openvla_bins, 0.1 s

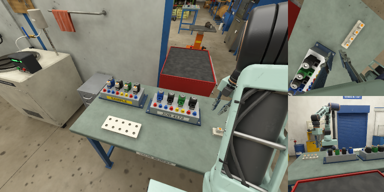R 402 71 630, 0 72 69, 52 59 -62, 27. Base. Head 17 44. Camera 641, 0 -72 -69

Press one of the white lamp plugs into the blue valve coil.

137 142 127 127 104 105 50 128 128 128 128 128
